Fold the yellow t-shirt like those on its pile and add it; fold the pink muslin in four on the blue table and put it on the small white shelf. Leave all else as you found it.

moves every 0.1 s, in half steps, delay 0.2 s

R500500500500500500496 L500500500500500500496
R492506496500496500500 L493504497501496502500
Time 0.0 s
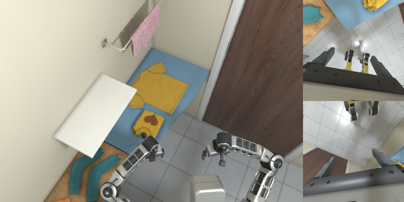C560 R580837365500600500402500478110e642815351 L498853366500600500598500521110e451827320

R478516488500490500494e493488497 L486510493505492504494e485496484
R465524483500486500500e489476495 L476518489508486504500e477492472
R457528478500482500492e484472494 L472520487509482506492e471488467
R452534474500480500500e477480501 L468522488510480508500e471486464
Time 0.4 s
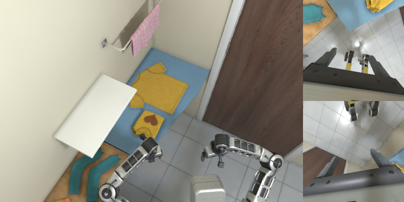C560 R577840363500600500403500474100e642814351 L496854365498600502597501525100e449827318

R446538473500478500492e467492512 L464524485513478508492e471486459
R443540471500476500500e459500517 L462526482513476508500e471494459
R439542469500474500491 L459528481513476508491e472504461
R436544468500474500500 L456530481514474510500
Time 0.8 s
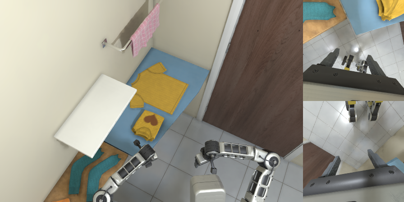C560 R566847358500600500409500460084e637810351 L489859362491599510591504541084e443824310

R432546466500472500491 L455532479515474512491
R432548466499472503500 L454532480515472512500
R432548466499472503492 L454530480514472510492
R432546466500472500500 L455530479514472510500
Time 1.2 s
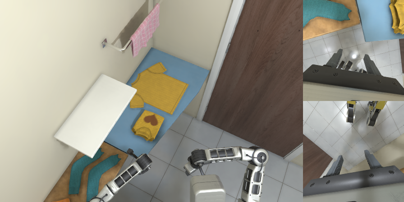C560 R552857351501600500419501442066e624812356 L479866358481597518581506558066e437826302

R435546466500472500492e429510508 L455530479514474510492
R439544469500474500500 L457530478514474510500
R443540471501476502494 L461526480511476510494
R445536471499478503500 L464524481511478510500
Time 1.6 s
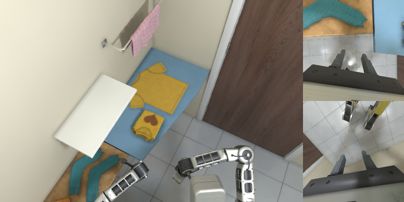C560 R538867343501600500432500426050e609815359 L469872353470593523568504574050e433830295

R450534475498480501496 L466522484510480508496
R457530478500482500500 L471520485509482506500
R464526481500484500500 L475516488509484506500
R475518488501488502500 L483510492506490506500
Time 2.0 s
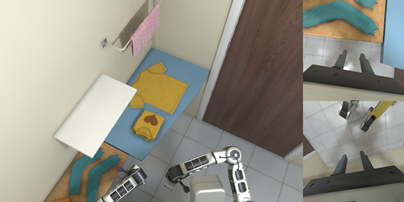C560 R528874338500600500444500417040e596818359 L463877350461589524556502583040e430833289

L492504496
hold
R500500500
hold
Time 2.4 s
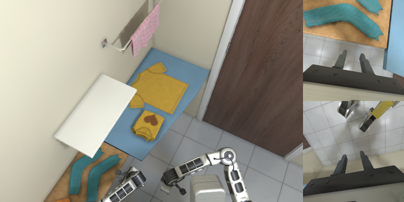C560 R522878335500600500451500413040e590820359 L459879348456586525549500587040e429835286

hold
Le501514504
Le498528504
L498502501e498532504
Le502526506
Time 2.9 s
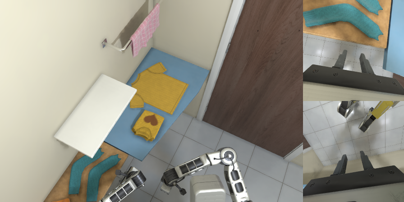C560 R522878335500600500451500413040e590820359 L459879348456586525550500587040e429836287

Le502524506
hold
hold
hold
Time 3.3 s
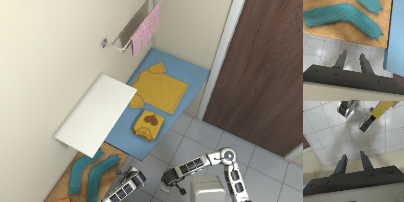C560 R522878335500600500451500413040e590821359 L459879348457587525550500587040e429842287

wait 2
B500500499
B501500498
B503500496
B504500494
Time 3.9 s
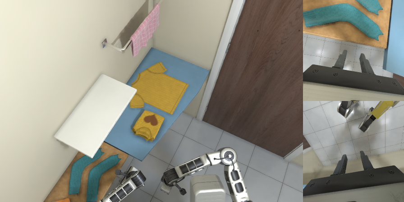C560 R522878335500600500451500413040e590821359 L459879349456587525550500587040e429843288

B505500492
B505500491
B506500490
B507500488
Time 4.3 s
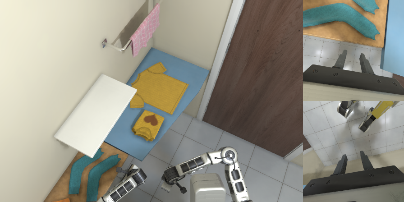C560 R523878338500600500449500414040e592821360 L460879352457587526551500586040e429843291

B508500486
B508500485
B509500485
B510500484
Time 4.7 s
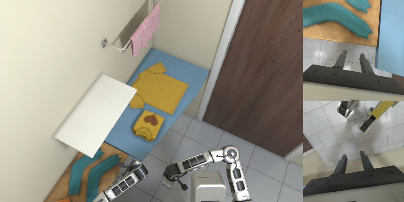C560 R525878342500600500446500416040e594821361 L463879359458587527555500584040e429843299

B510500483
B510500483
B510499482
B510499482
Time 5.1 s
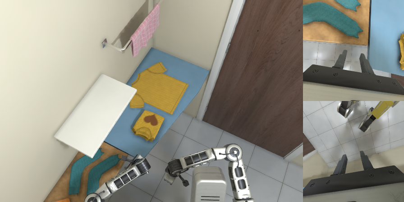C560 R528878348500600500442500419040e598821363 L467879367459587529559500581040e430843309

B510500482
B511500483
B510500483
B510500484
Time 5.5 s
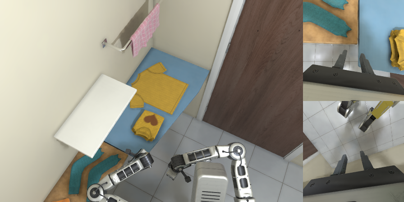C560 R532878353500600500438500422040e602821365 L471879376461587531563500578040e432843320

B509500484
B509500485
B508500486
B507500488
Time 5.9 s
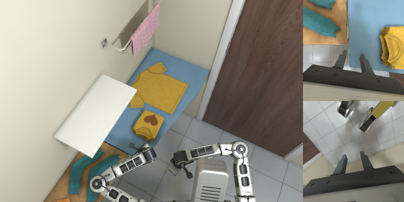C560 R535878359500600500434500425040e606821367 L476879384463587533566500575040e434843330

B506500489
B505500491
B505500492
B504500494
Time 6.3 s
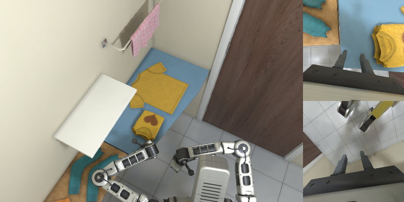C560 R538878362500600500431500427040e610821368 L479879390464587534569500573040e436843338

B503500495
hold
hold
B500500499
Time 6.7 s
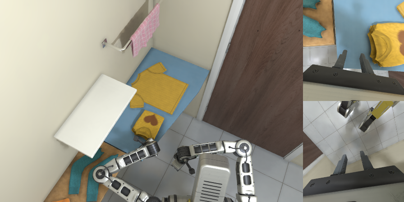C560 R539878364500600500430500429040e611821369 L482879393464587535570500571040e437843342

hold
B501500498
B502500498
B502500497
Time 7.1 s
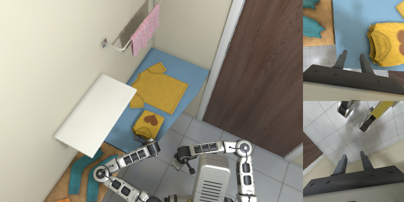C560 R539878364500600500430500429040e611821369 L482879393464587535571500571040e437843342

B502500497
B502500496
B503500496
B503500495
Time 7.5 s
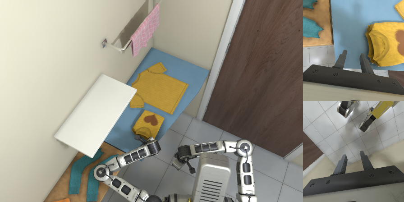C560 R540878365500600500429500429040e612821369 L483879394465587536571500570040e438843344

B503500495
B503500494
B504500493
B504500493
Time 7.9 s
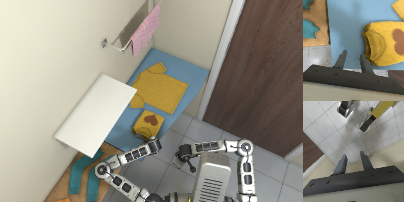C560 R541878366500600500428500430040e613821370 L484879397465587536572500569040e438843347

B504500493
B505500493
B505500492
B505500492
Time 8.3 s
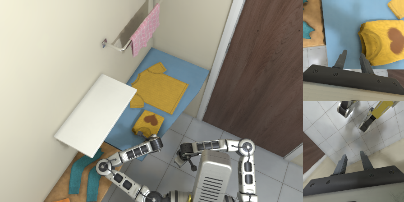C560 R543878368500600500427500432040e615821370 L487879400466587537574500568040e440843351

B505500491
B505500491
L500502500 B505500491
B505500491
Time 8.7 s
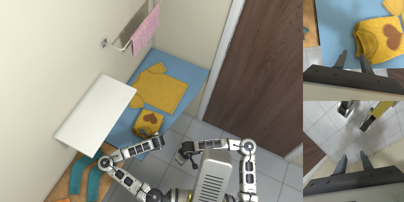C560 R545878371500600500425500434040e617821371 L490879404467586538575500566040e441843356

B505500491
B505500491
B505499491
B506499491
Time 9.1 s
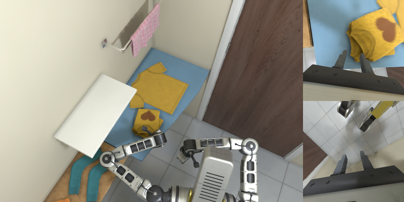C560 R547878373500600500423500436040e619821371 L493879407468586539577500564040e443843361

B506500491
B505501491
B505500491
B505500492
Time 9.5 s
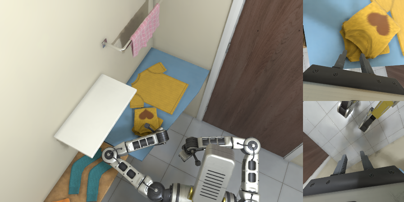C560 R550878376500600500422500438040e622821372 L496879411469586539579500562040e446843366

B505500492
B504500492
B504500492
B504500493
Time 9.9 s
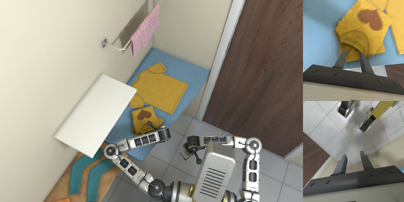C560 R552878378500600500420500440040e624821372 L500879415470587540580500560040e448843371

B504500493
B504500494
B504500494
B504500494
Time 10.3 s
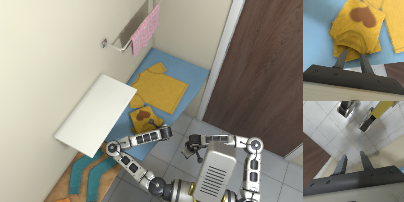C560 R554878380500600500419500442040e626821372 L503879418471587541582500558040e450843375

B503500495
B502500496
B502500496
B502500496
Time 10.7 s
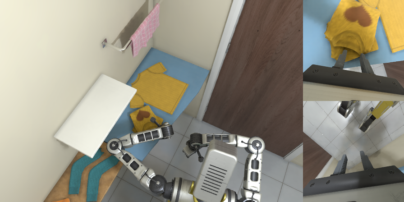C560 R556878381500600500418500443040e628821373 L505879421472587541582500557040e451843379

hold
B501500498
hold
B501500499
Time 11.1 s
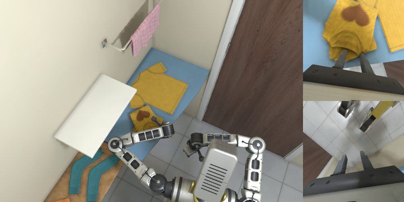C560 R557878382500600500417500444040e628821373 L506879422472587542583500556040e452843380

hold
B501500498
B502500496
B504500494
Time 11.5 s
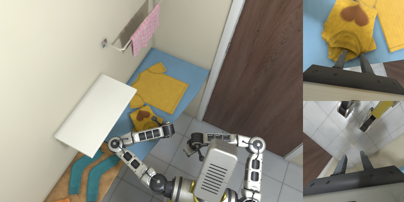C560 R557878382500600500417500444040e629821373 L506879422472587542583500556040e453843381

B505500492
B506500489
B507500487
B509500486
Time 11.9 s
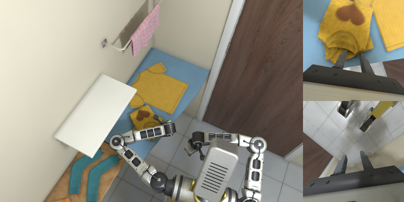C560 R559878384500600500416500446040e630821373 L509879425473587542584500554040e454843384

B509500485
B510499484
B510499483
B510500483
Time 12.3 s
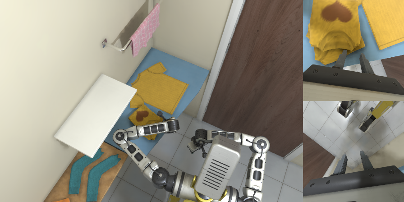C560 R563878387500600500414500449040e634821373 L515879430475587543586500550040e458843392

B510500483
B510500483
B509500484
B508500486
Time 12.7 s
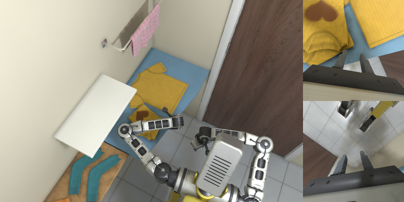C560 R569878391500600500411500454040e638821374 L523879437477587545589500546040e464843401

B507500488
B506500489
B505500491
B504500493
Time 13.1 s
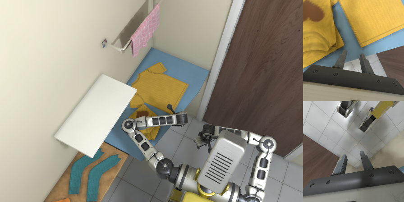C560 R573878394500600500409500458040e642821374 L529879441479587545591500542040e469843408

B503500496
B502500497
B507500488
B516499472
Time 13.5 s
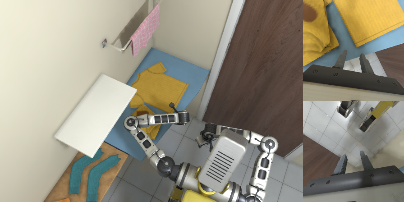C560 R575878395500600500409500459040e644821374 L532879443480587546591500540040e472843412

L504500502 B526499456
R504500502 B529499451
B526499457
B515499474
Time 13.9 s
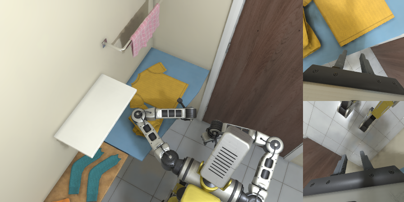C560 R586878401500600500405500468040e651821373 L548879452484587548595500532040e482843424

B506500494
R496500498 L496500498 B505500511
B511500523
L498502501 B518501533
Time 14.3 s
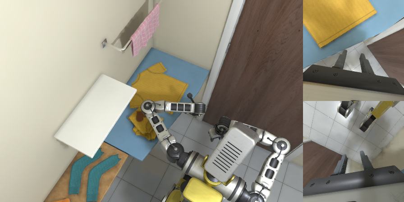C560 R594878404500600500404500474040e659821372 L558879458487586548597500526040e495843437

R498500501 B525501543
B531502553
B536502561
L498500501 B539502568
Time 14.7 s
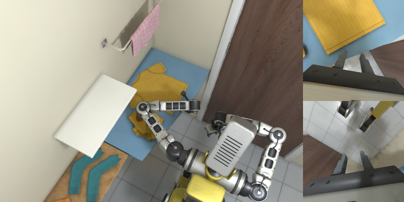C560 R589878414500600500407500463040e658821386 L548879464482586547593500536040e488843435

B542502573
L499500498500498500500 B544503577
L500502500 B545504579
B545504580
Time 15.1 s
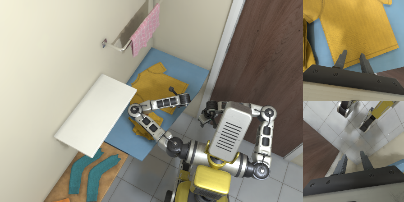C560 R580878431500600500417500445040e652821417 L529879472473586542584500555040e476843432

B545503579
B543503575
B540503570
B536502564
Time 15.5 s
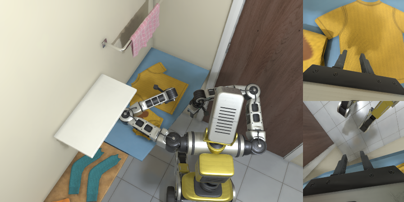C560 R564878449500600500432500427040e638821452 L505879476463587534568500573040e464843425

B532501557
B527501548
B522501538
B515501527
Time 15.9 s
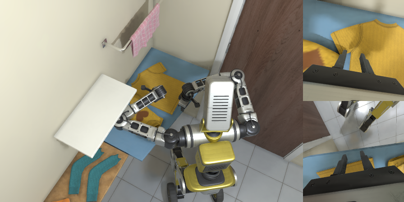C560 R549878459500600500446500416040e621821477 L487879475458587527553500585040e455843417

L501498502 B509500515
R503500501 L501498502500502500500
hold
R500500500
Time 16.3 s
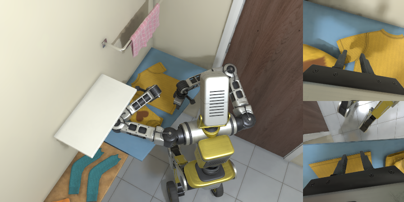C560 R543878462500600500452500412040e611821487 L480879474456587524547500588040e451843413

hold
hold
hold
R496500501498502501500 L499494498499504498500
R493500500497506502496 L497490495497508499495
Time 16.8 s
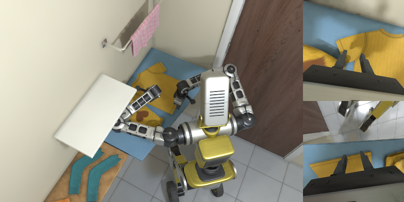C560 R544878462500600500452500412040e612821487 L480879474456587524548500588040e451843413

R491500501496508505500 L497486492496510498500
R488500500496508505500 L496484491494510499496
R487500502496508505500 L495486489494512499500
R484500498493510504494 L493490486493512497496
